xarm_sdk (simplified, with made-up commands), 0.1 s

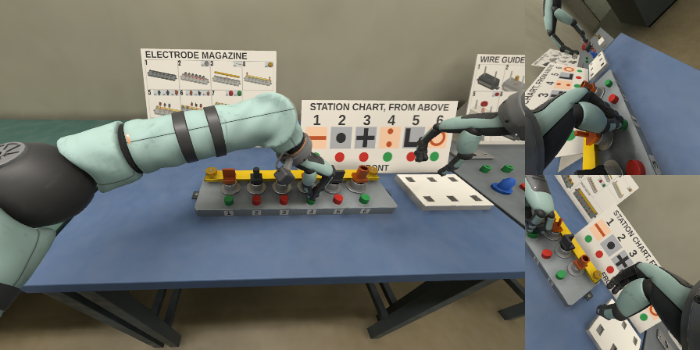R 561 -350 139, 0 0 -100, 98 21 0, 31, tips 12 17 105, 18 61 105, 4 61 105. L 568 -133 51, 0 -1 -100, -18 98 -1, 0, tips 12 -36 104, 18 -41 105, 3 -42 105. Base. Head -3 18. Camera 286 -5 347, 76 -5 -64, -5 -100 2
right.set_servo_cartesian([561.2, -350.1, 138.8, 179.9, 0.0, 102.1])
right.set_gripper_position(329)
right.move_thumb(12.1, 17.3, 104.9)
right.move_index(17.8, 60.9, 105.4)
right.move_middle(3.5, 61.3, 105.4)
left.set_servo_cartesian([567.6, -133.4, 50.5, -179.7, 0.2, -169.9])
left.set_gripper_position(0)
left.move_thumb(11.6, -36.2, 104.4)
left.move_index(18.2, -41.1, 105.1)
left.move_middle(3.3, -41.6, 104.6)
base.move(0.0, 0.0, 0.0)
head.move(-3.0, 18.0)

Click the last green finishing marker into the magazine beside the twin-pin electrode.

right.set_servo_cartesian([563.9, -351.6, 137.5, 180.0, 0.0, 102.1])
right.set_gripper_position(332)
right.move_index(17.3, 61.4, 105.6)
right.move_middle(3.2, 61.5, 105.7)
left.set_servo_cartesian([570.4, -134.7, 52.3, -179.9, 0.0, -169.9])
left.move_thumb(13.7, -42.5, 102.5)
left.move_index(17.7, -37.4, 103.6)
left.move_middle(3.4, -40.8, 104.7)
base.move(0.1, 0.0, 0.0)
